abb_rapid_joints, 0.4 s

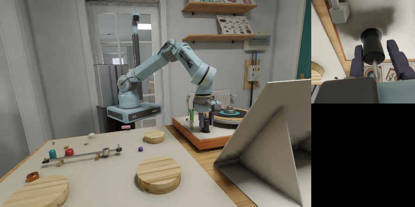R joints -18 60 -42 77 24 70 149, 679 -43 86, 0 0 -100, 34 94 0, 38. Torso joints 592. Base. Camera 968 -548 287, -73 65 -19, 67 74 -5
MoveAbsJ [-17.9,60.4,-42.4,76.7,23.7,69.8,148.6], vmax, fine, tool0;
g_MoveTo 37.8;
Set_torso [591.8];
Set_base [0.0,0.0,0.0];

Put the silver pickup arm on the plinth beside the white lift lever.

MoveAbsJ [-17.9,60.2,-42.4,76.9,23.7,69.8,148.4], vmax, fine, tool0;
Set_base [0.0,-0.1,0.0];
